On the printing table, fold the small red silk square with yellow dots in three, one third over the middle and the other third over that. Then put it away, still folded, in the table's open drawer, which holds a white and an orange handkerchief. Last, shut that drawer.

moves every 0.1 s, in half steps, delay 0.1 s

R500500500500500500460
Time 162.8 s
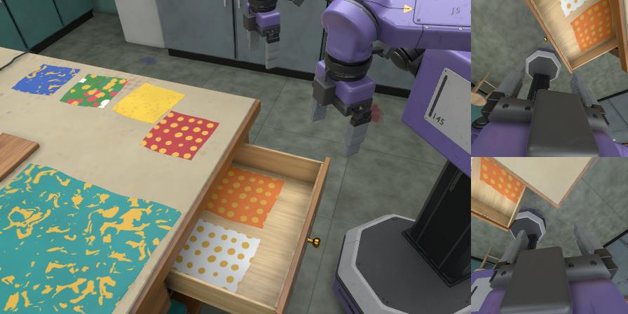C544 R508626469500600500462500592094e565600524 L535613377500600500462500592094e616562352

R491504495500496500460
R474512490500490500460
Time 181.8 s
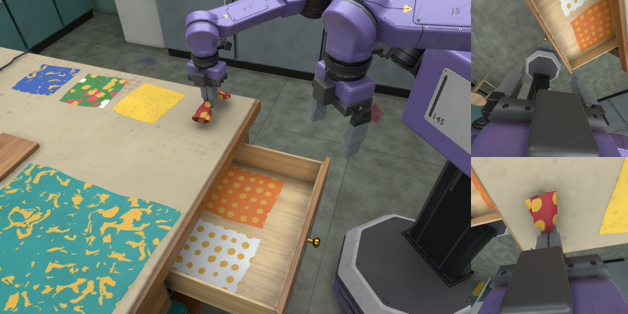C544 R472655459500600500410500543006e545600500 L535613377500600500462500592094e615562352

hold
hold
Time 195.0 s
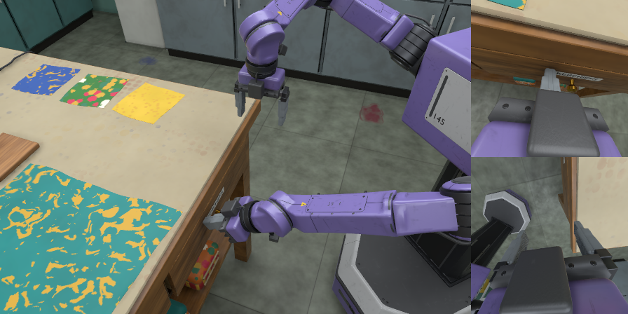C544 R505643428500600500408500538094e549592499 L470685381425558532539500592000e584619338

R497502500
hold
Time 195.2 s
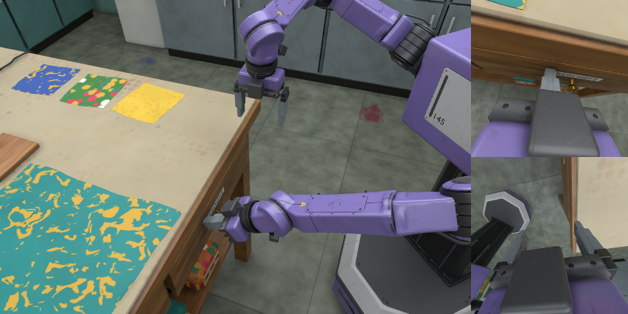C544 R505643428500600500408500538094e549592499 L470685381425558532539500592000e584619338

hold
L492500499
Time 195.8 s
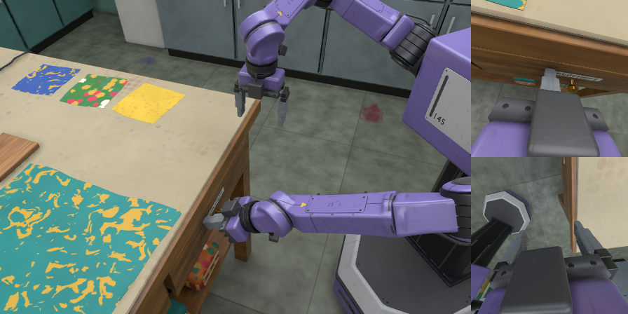C544 R505643428500600500408500538094e549592499 L470685381425558532539500592000e584620338

L487500503
L487500503
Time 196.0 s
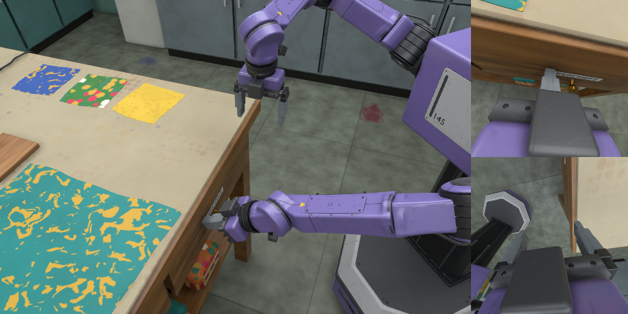C544 R505643428500600500408500538094e549592499 L469685381425558532539500592000e583621338

L487500503
L488500501
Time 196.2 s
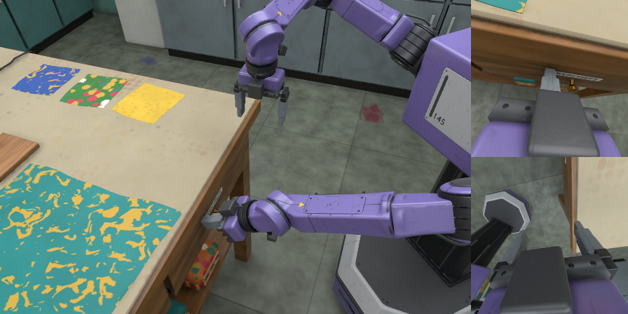C544 R505643428500600500408500538094e549592499 L469685381425558532539500592000e583621339

L488500501
L486500501
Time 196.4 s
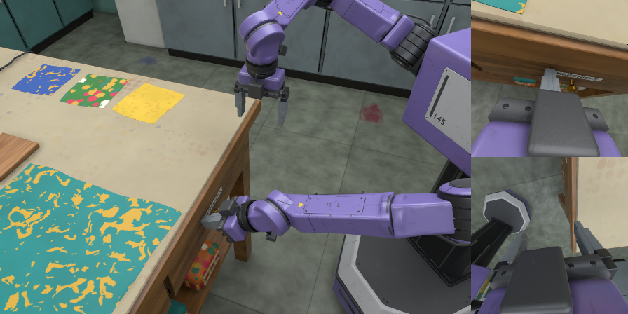C544 R505643428500600500408500538094e549592499 L469685381425558532539500592000e583622339

L484500502
L497504500500500500500
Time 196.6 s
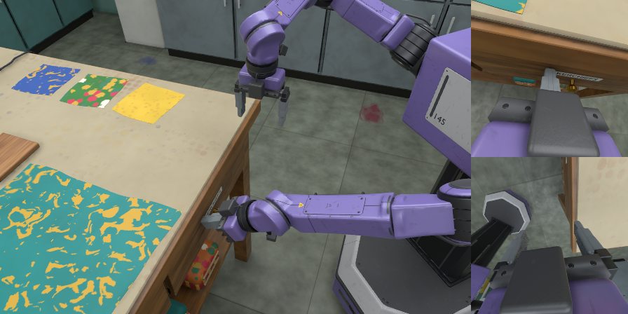C544 R506643427500600500408500538094e549592499 L469685381425558532539500592000e583623339

L496502498
hold
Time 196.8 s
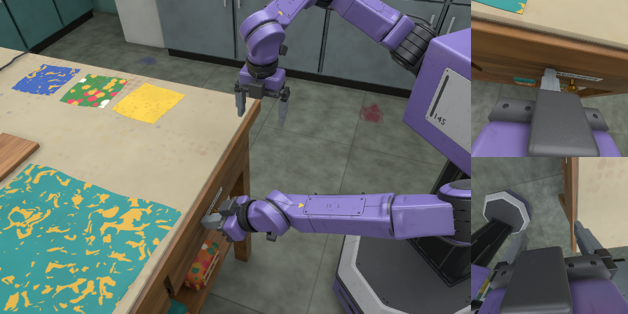C544 R505643428500600500408500538094e549592499 L469685381425558532539500592000e583622339

hold
L496500501
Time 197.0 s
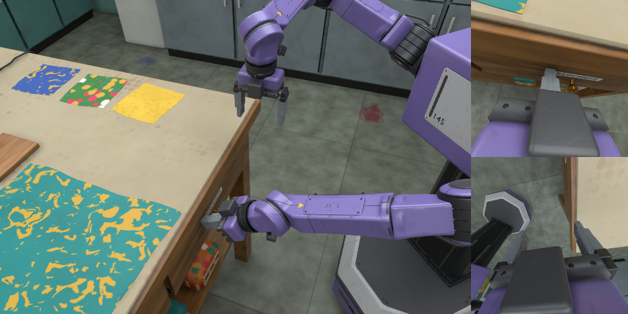C544 R505643428500600500408500539094e549592499 L469685381425558532539500592000e583622338

hold
hold
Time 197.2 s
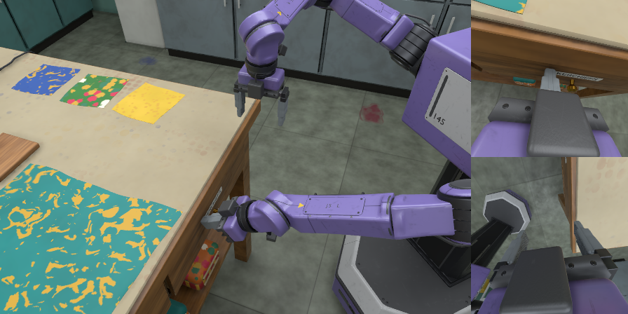C544 R505643428500600500408500539094e549592499 L469685381425558532539499592000e583622338

L505498496500498503500
L518498491500498503540
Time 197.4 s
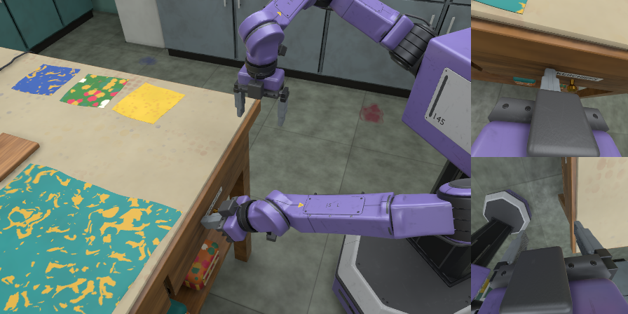C544 R505643428500600500408500538094e549592499 L469685381425558532539500592000e583621339

L545496483500500503540
L572492472500500500540
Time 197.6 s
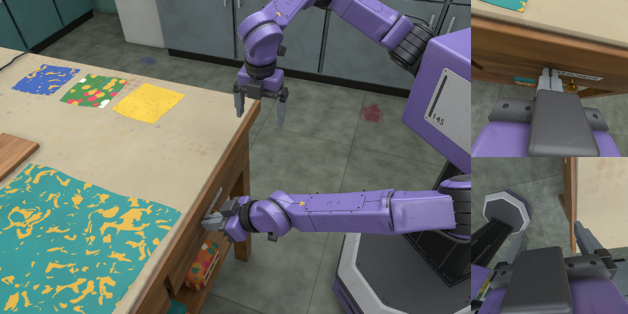C544 R505643428500600500408500538094e549592499 L470685381424557531538500592021e583619339

L590482459500500500540
L595474453500500497540
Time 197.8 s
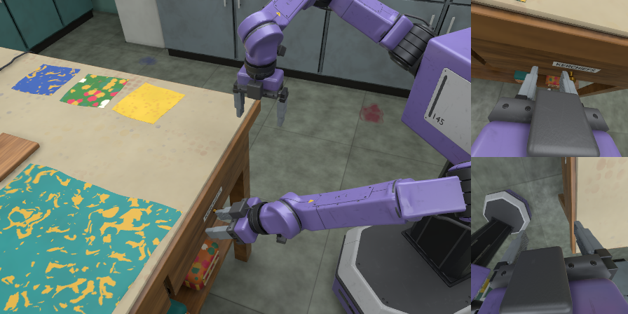C544 R505643428500600500408500538094e549592499 L478684378424557532539500592075e585604341

L591464454499498498519
R500500500 L583458460
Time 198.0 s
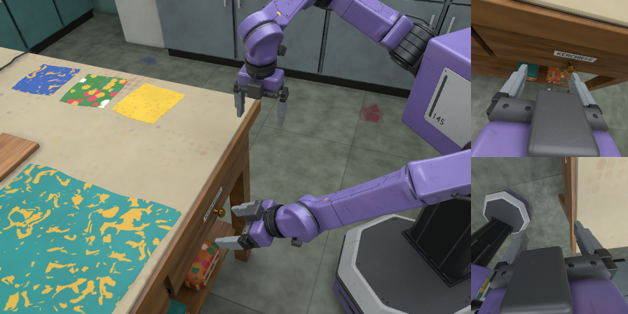C544 R505643428500600500408500538094e549592499 L484682375424557532539500592094e587599341

L566462471
L548470480
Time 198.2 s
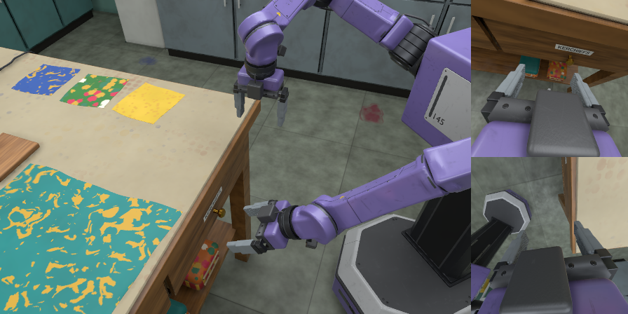C544 R505643428500600500408500538094e549592499 L491679371424557531538500593094e591590342

L528482491
hold
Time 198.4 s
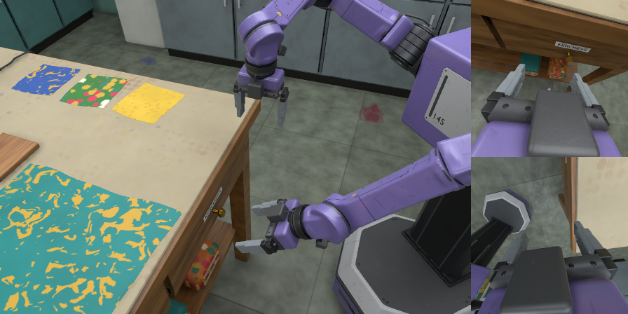C544 R505643428500600500408500538094e549592499 L495676370424557531538500593094e594585342

hold
hold
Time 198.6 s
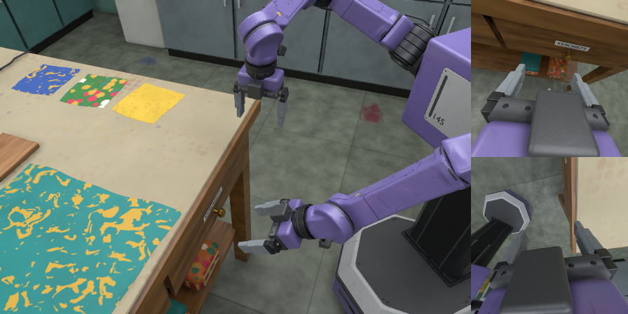C544 R505643428500600500408500538094e549592499 L496676370424557531538500593094e595583341

hold
hold
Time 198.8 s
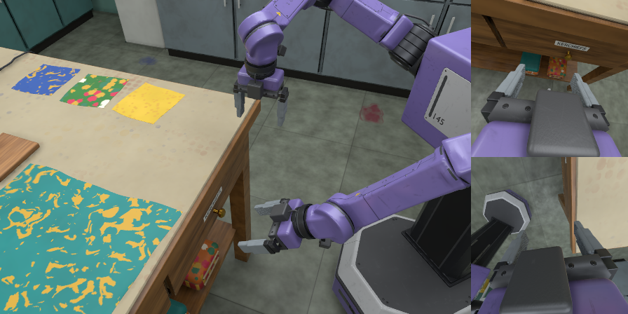C544 R505643428500600500408500538094e549592499 L496676370424557531538500592094e595583341

hold
hold
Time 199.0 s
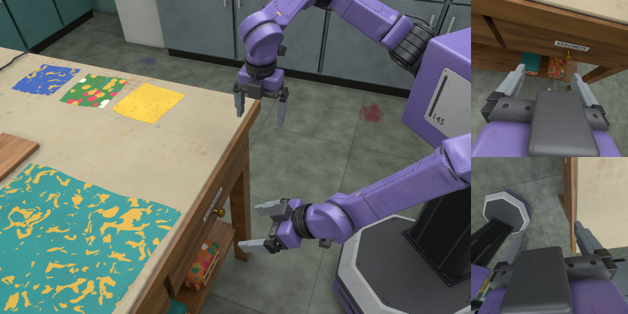C544 R505643428500600500408500538094e549592499 L496675370424557531538500592094e595583341

hold
hold
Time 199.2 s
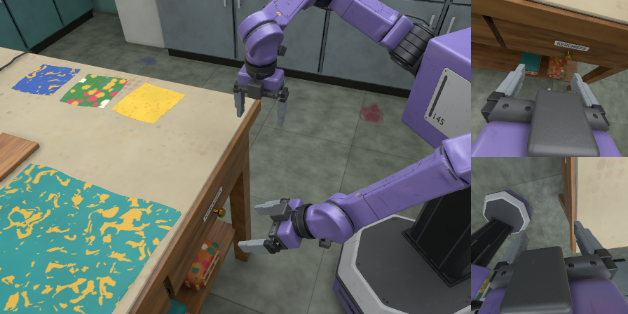C544 R505643428500600500408500538094e549592499 L496676370424557531538500592094e595583341

hold
hold
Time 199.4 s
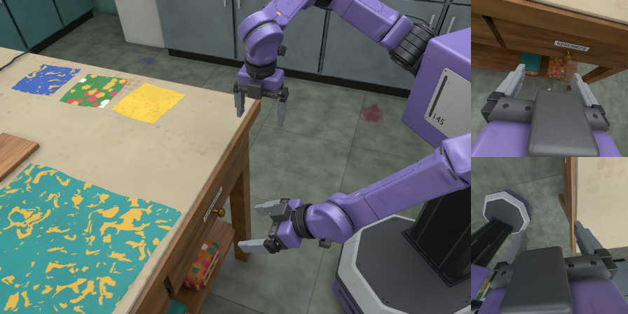C544 R505643428500600500408500538094e549592499 L496676370424557531538500592094e595583341

hold
hold
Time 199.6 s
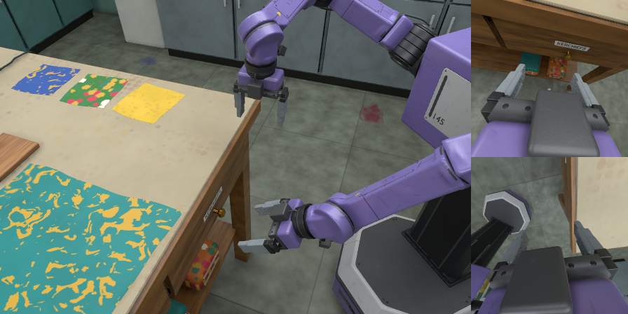C544 R505643428500600500408500538094e549592499 L496676370424557531538500592094e595583341

hold
hold
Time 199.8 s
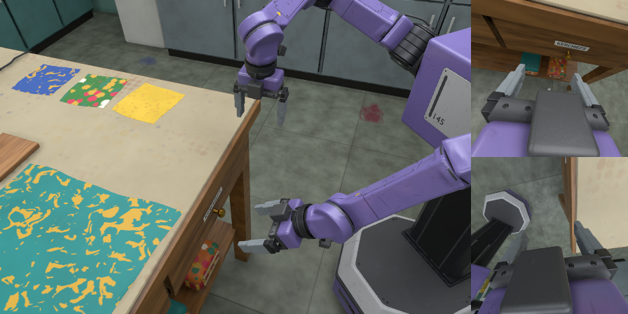C544 R505643428500600500408500538094e549592499 L496676370424557531538500592094e595583341

hold
hold
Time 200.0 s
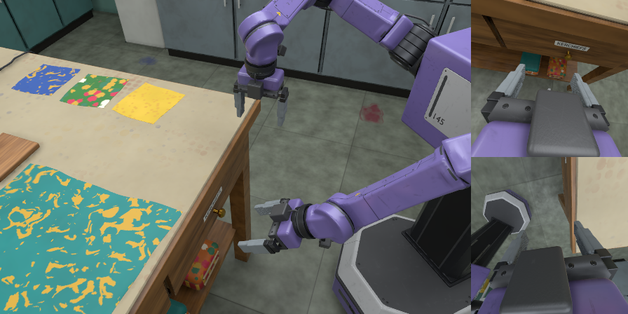C544 R505643428500600500408500538094e549592499 L496676370424557531538500592094e595583341

done
